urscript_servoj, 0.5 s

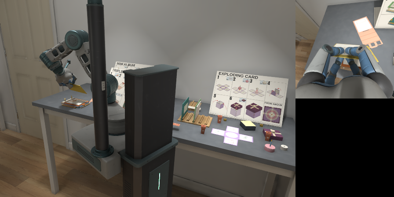R joints 16 -46 24 107 53 25 -165, 679 -73 151, 46 -57 -68, -77 13 -63, 12, tips 0 -15 157, 15 0 157, 0 16 157, -15 0 157. Torso joints 582. Base. Camera -678 553 557, 66 -68 -33, -71 -70 3
servoj([0.2836, -0.7948, 0.4106, 1.8757, 0.9289, 0.4451, -2.8848])
rq_move(235)
set_thumb([0.000, -0.015, 0.157])
set_index([0.015, 0.000, 0.157])
set_middle([0.000, 0.016, 0.157])
set_ring([-0.015, 0.000, 0.157])
set_torso([0.582])
set_base([0.000, 0.000, 0.0000])

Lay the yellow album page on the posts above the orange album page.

servoj([0.2824, -0.8001, 0.4723, 1.9018, 0.9048, 0.3828, -2.8295])
rq_move(255)
set_thumb([0.000, -0.014, 0.157])
set_index([0.011, -0.001, 0.156])
set_middle([0.000, 0.014, 0.156])
set_ring([-0.011, -0.001, 0.155])
